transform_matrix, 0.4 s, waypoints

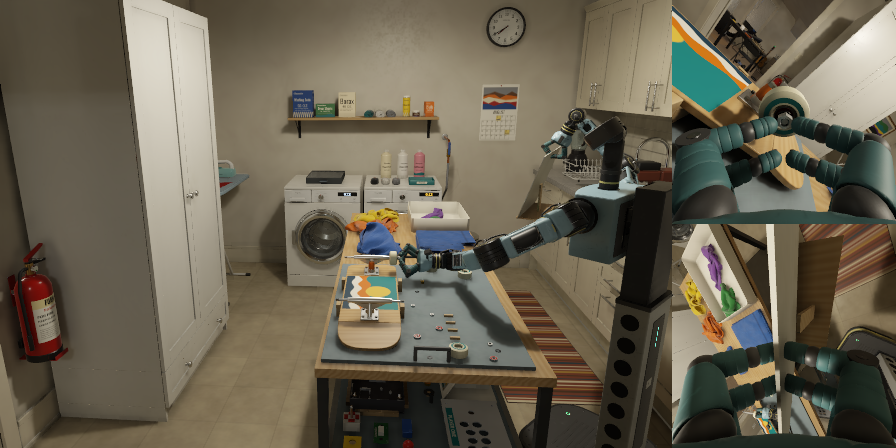R 483 -418 410, 42 13 -90, -86 -27 -44, 0, tips 19 -7 107, 19 6 108, -19 6 108, -19 -7 108. L 606 463 94, 71 70 0, 48 -49 72, 11, tips 19 14 110, 19 -13 109, -19 -10 108, -19 9 108. Base. Camera -633 1809 738, 74 -62 -26, -65 -76 -1
right matrix: 0.298 -0.859 0.416 0.483 -0.955 -0.268 0.129 -0.418 0.001 -0.436 -0.900 0.410; gripper: 0.000; thumb: 0.019 -0.007 0.107; index: 0.019 0.006 0.108; middle: -0.019 0.006 0.108; ring: -0.019 -0.007 0.108
left matrix: -0.507 0.483 0.714 0.606 0.515 -0.495 0.700 0.463 0.692 0.722 0.002 0.094; gripper: 0.011; thumb: 0.019 0.014 0.110; index: 0.019 -0.013 0.109; middle: -0.019 -0.010 0.108; ring: -0.019 0.009 0.108
base: 0.000 0.000 0.000

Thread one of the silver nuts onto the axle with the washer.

right matrix: 0.297 -0.860 0.416 0.483 -0.955 -0.270 0.125 -0.418 0.005 -0.434 -0.901 0.411; thumb: 0.019 0.002 0.099; index: 0.019 -0.008 0.098; middle: -0.019 -0.008 0.097; ring: -0.019 0.010 0.089
left matrix: -0.680 -0.183 0.710 0.609 0.690 0.170 0.704 0.461 -0.249 0.968 0.011 0.112; gripper: 0.020; thumb: 0.019 0.018 0.110; index: 0.019 -0.018 0.109; middle: -0.019 -0.016 0.108; ring: -0.019 0.017 0.109
